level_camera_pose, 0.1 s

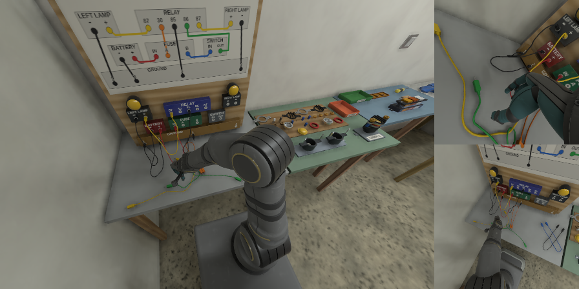R -179 615 358, -2 100 -3, -71 1 70, 30, tips 12 10 105, 13 69 106, 5 36 62. Base. Head -15 48. Camera 670, 0 74 67, 100 0 0
R455654340498600497429501570030t500500500i500500500m500500500 B500500500 E500500

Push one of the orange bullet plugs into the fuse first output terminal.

R457654341495600494423500564030
